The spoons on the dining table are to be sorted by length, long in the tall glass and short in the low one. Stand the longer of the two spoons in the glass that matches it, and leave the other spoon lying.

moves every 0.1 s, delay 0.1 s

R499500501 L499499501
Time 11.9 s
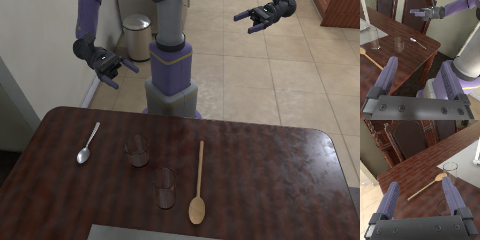C550 R467619386577507437436511424068e437580458 L554610444412509454453495588068e569573502

R499501501 L499501501
R499506501e501507500 L499506501e499508499
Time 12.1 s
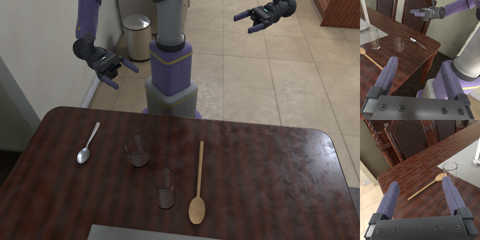C550 R467620387577507437436511424068e437580458 L554610444412509454453495588068e569572502

R500512501e501514500 L499512501e499515500
R500518501e501519500 L500518501e499520499
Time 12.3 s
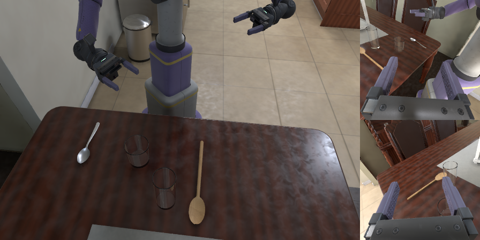C550 R467622387577507437436511424068e438581458 L554613444412509454453495588068e569574502

R499523501e502521497 L500523501e498523496
R499524500e502522496 L499524501e498523496
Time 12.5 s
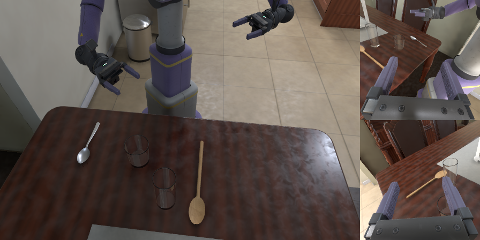C550 R467626387577507437436511424068e438585458 L554617444412509454453495588068e569578502

R499523500e502521497 L499523500e498522497
R499521501e501521499 L500521501e499521498
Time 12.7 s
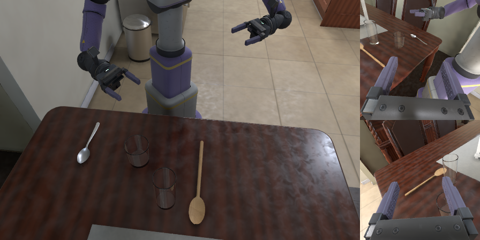C550 R467632386577507437436511424068e438590457 L554623444412509454453495588068e568583501

R500518501e500520501 L499518501e500520501
R500518501e500520501 L499518501e500520501
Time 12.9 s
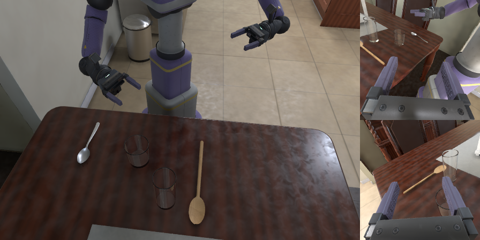C550 R467637386577507437436511424068e439594457 L554627444412509454453495588068e568588501

R499519501e500520500 L500519501e500521500
R499520501e500520500 L499520501e500521500
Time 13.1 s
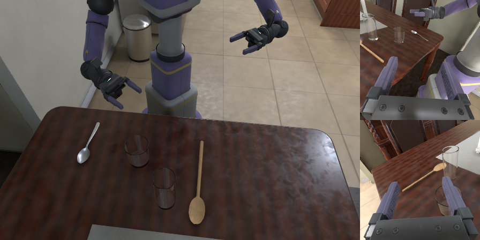C550 R467641387577507437436511424068e439599457 L554632444412509454453495588068e568593501

R499520501e500520500 L499519501e500521500
R500520501e501520499 L500520501e500521499
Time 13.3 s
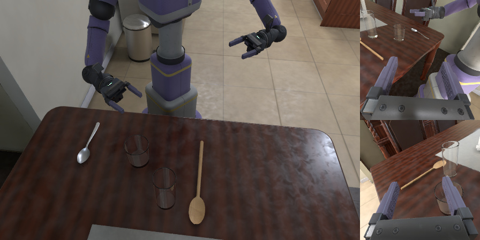C550 R467645387577507437436511424068e439603457 L554636444412509454453495588068e568597501

R500520501e501520499 L499520501e500521499
R500519501e501520500 L499519500e500521500
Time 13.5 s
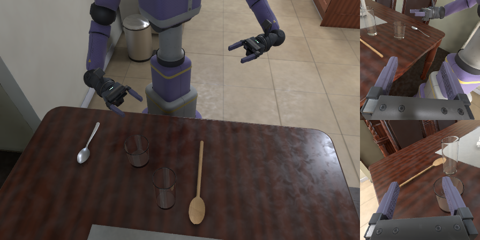C550 R467650387577507437436511424068e439608457 L554641444412509454453495588068e568602501

R499518501e501520500 L499518501e500521501
R499518501e500520501 L499518501e500520501
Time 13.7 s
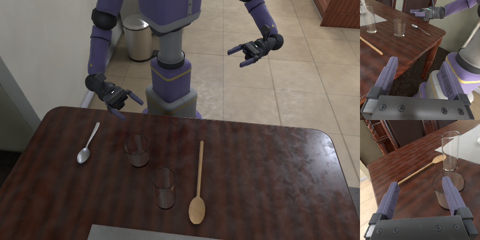C550 R467654387577507437436511424068e439612457 L554645444412509454453495588068e568607501

R500514501e499518503 L500514501e501519504
R500508500e499513503 L500508501e501514504
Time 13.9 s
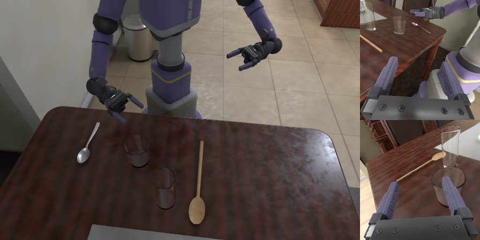C550 R467658387577507437436511424068e439616457 L554649444412509454453495588068e568611502

hold
R499500501
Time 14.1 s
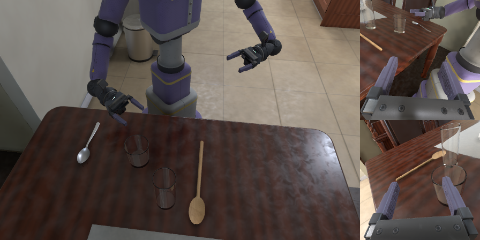C550 R467659386577507437436511424068e439620458 L554650444412509454453495588068e568614503

R499500501
hold
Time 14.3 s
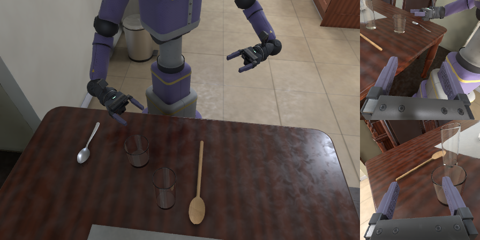C550 R467659387577507437436511424068e439620458 L554650444412509454453495588068e568614503

hold
R506494496499503499478
R513488490498506499500
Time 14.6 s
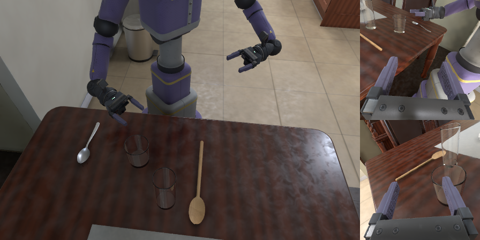C550 R467659387577507437436511424068e439620458 L554650444412509454453495588068e568614503

R520485485497508499500
R526485481498511499500
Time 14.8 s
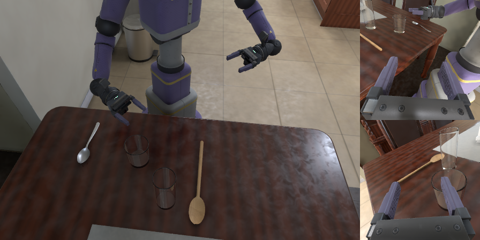C550 R470657384574506433433511426057e440620460 L554650444412509454453495588068e568615503

R531489478501513500500
R533495478503513502500
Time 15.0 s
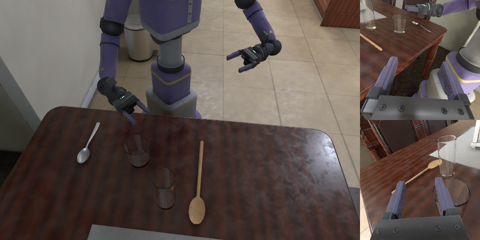C550 R475654380569504428428510432046e444622461 L554650444412509454453495588068e568615503

R532503480505513503500
R530509482507513503500
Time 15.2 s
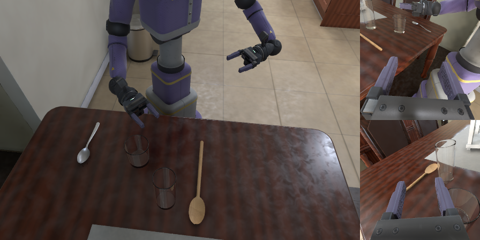C550 R483652374561507421421510439046e449623461 L554650444412509454453495588068e568615503

R527513485509511504500
R525515488511510505500
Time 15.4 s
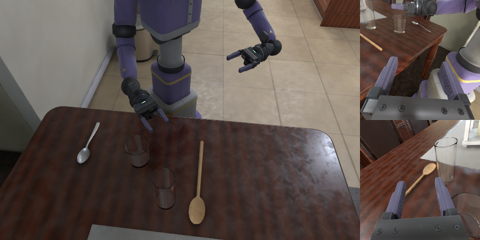C550 R490654370553512416415511448046e454625460 L554650444412509454453495588068e568615503

R523517491511510505500
R522519493512509504500
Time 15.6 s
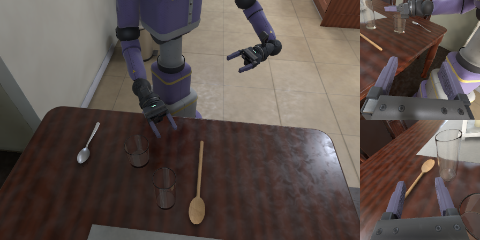C550 R496658367546521414411512456046e457626457 L554650444412509454453495588068e568614503

R522521494513508505500
R521522496515508506500
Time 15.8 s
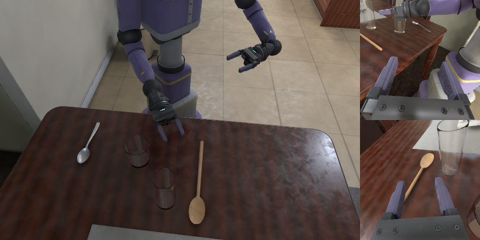C550 R501662365539529413408513463046e458627453 L554650444412509454453495588068e568614503

R521524499517509507500e518502476
R522525503520510508500
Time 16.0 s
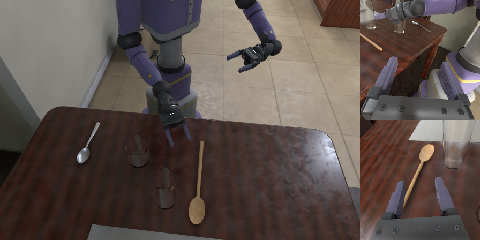C550 R506666364532540414405513471046e459628447 L554650444412509454453495588068e568614503

R524522507521510508500
R523518510522509508500
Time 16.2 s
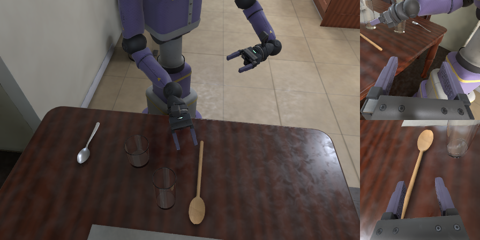C550 R511672364523554419403511480046e465628442 L554650444412509454453495588068e568614503

R519512511520508508500
R516507512517507507500
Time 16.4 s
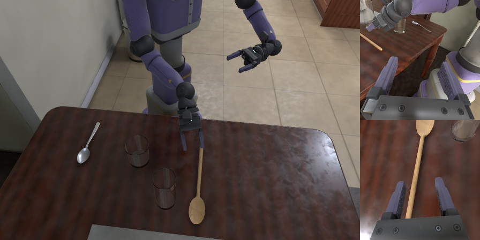C550 R516677366513568428401507488046e473627439 L554650444412509454453495588068e568614503

R511502510514505505500
R506499507510503504500
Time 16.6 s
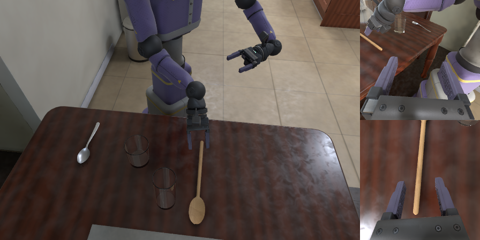C550 R521678368506577437400503495046e479626436 L554650444412509454453495588068e568614503

R502499504505502502500
R500500502
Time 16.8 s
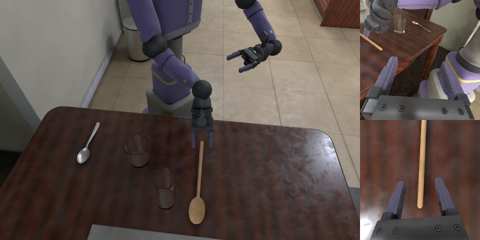C550 R522678370502582443400500497046e482625435 L554650444412509454453495588068e568614503

hold
hold
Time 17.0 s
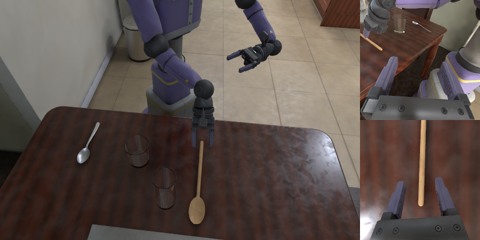C550 R523679371501583444400500498046e483625435 L554650444412509454453495588068e568614503

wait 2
R498499500
R497498500
hold
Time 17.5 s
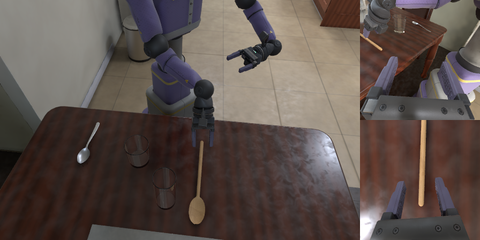C550 R523678370501583444400500498046e483625435 L554650444412509454453495588068e568614503

hold
hold
R498507499
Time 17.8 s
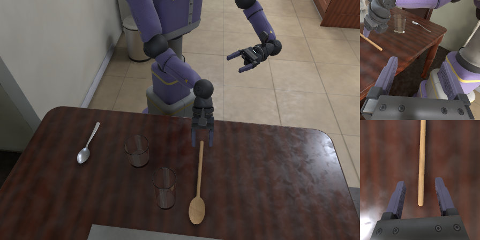C550 R522678370501583444400500498046e483625435 L554650444412509454453495588068e568614503

R498516497
R499520496
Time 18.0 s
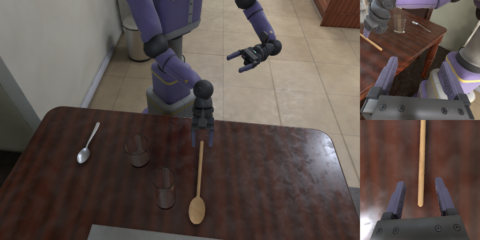C550 R522681370501583444400500498046e483624433 L554650444412509454453495588068e568614503

R499521496
R498518497
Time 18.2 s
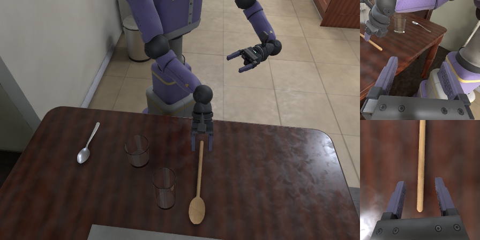C550 R522684369501583444400500498046e484624432 L554650444412509454453495588068e568614503

R498514498
R499509499
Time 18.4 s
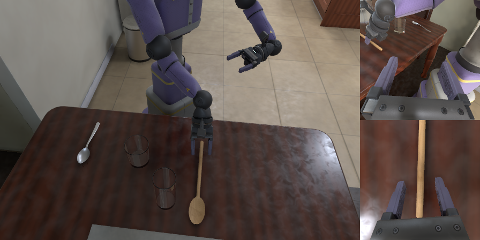C550 R522689368501583444400500498046e486623429 L554650444412509454453495588068e568614503

R499505500
hold
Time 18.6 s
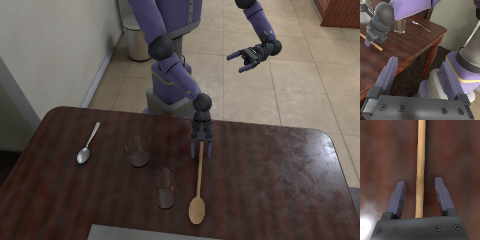C550 R522692368501583444400500498046e488621427 L554650444412509454453495588068e568614503

hold
hold
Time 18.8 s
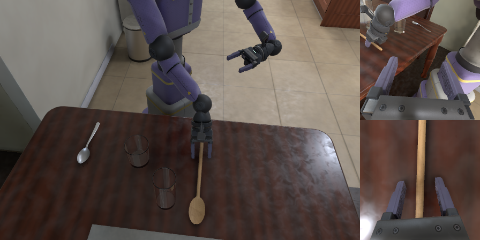C550 R522692368501583444400500498046e488621426 L554650444412509454453495588068e568614503

hold
R498499500500500500460
R498499500500500500460
R498499501500500499460
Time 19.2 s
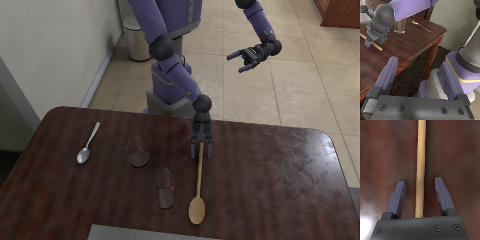C550 R522692368501583444400500498046e488621426 L554650444412509454453495588068e568614503

R499498501500500499460
hold
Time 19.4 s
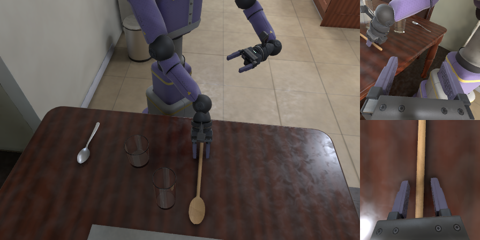C550 R522692368501583444400500498026e488621426 L554650444412509454453495588068e568614503

hold
hold
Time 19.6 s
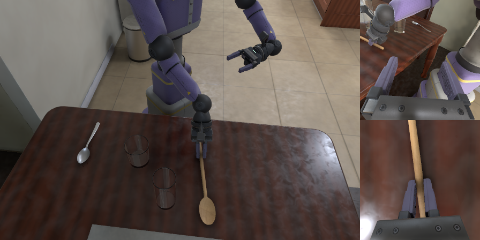C550 R523692368502583444400501498011e488621427 L554650444412509454453495588068e568614503

hold
R498494499
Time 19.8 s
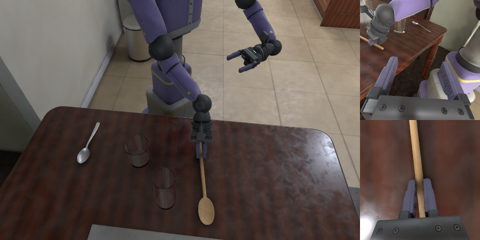C550 R523692368502583444400500498011e488621427 L554650444412509454453495588068e568614503

R498488498
R499480497500501500500
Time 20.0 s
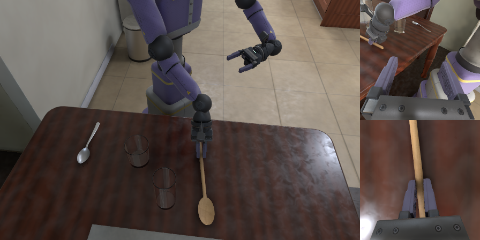C550 R522690367502583444400500498011e487621427 L554650444412509454453495588068e568614503

R499472496500502499500
R499463492501504497500
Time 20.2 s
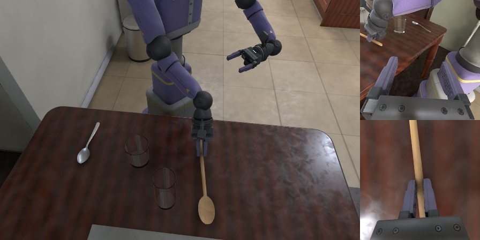C550 R523684366501583445400501499011e485623430 L554650444412509454453495588068e568614503

R499457489501506495500e501501503
R498453487502508494500
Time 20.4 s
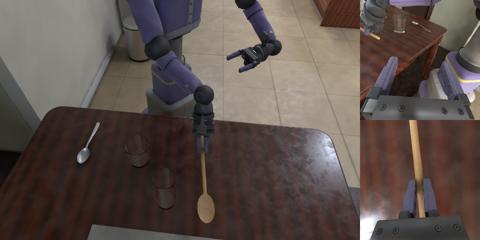C550 R523677365502584445400503502011e484623430 L554650444412509454453495588068e568614503

R497451486502511492500
R496451484503513490500
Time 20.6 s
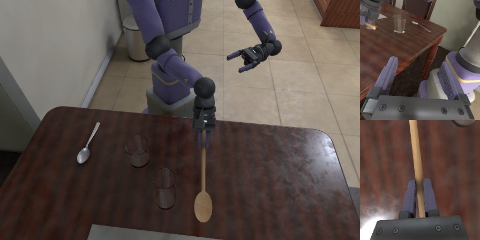C550 R522666362502585447401509509011e485623430 L554650444412509454453495588068e568615503

R495451483503514489500
R495451482504515488500
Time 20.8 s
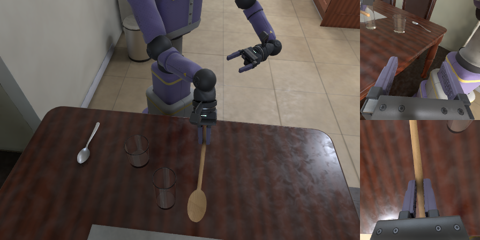C550 R522656358504586449403516520011e486622429 L554650444412509454453495588068e568615503

R494452482504517487500e517484481
R493453482505518485500e518482479
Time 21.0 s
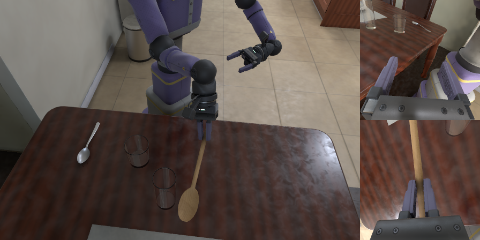C550 R520643353507587452410526535011e491618423 L554650444412509454453495588068e568614503

R493455483505518484500e516480477
R492457483506518484500
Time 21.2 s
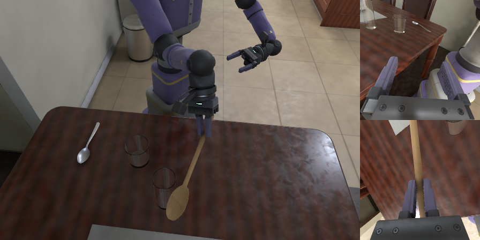C550 R519635350510588454417533545011e492616421 L554651444412509454453495588068e568614503

R492459483506518484500
R492462484506519484500
